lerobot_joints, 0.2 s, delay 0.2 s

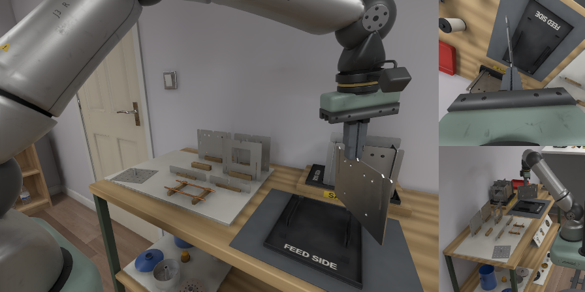R joints 5 39 -55 89 40 62 81, 486 -384 176, 15 -9 -98, -49 86 -15, 2. Torso joints 507. Base. Camera 36 -361 304, 81 52 -29, 54 -84 -2
{"j1.pos": 5.4, "j2.pos": 38.6, "j3.pos": -55.0, "j4.pos": 88.6, "j5.pos": 39.7, "j6.pos": 62.2, "j7.pos": 81.4, "grip.pos": 1, "t1.pos": 506.9, "forward.pos": 0.0, "left.pos": 0.0, "turn_left.pos": 0.0}

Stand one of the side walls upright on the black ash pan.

{"j1.pos": 6.3, "j2.pos": 43.4, "j3.pos": -57.9, "j4.pos": 83.5, "j5.pos": 40.8, "j6.pos": 68.4, "j7.pos": 98.5, "grip.pos": 0, "t1.pos": 507.0, "forward.pos": 0.0, "left.pos": 0.0, "turn_left.pos": 0.0}
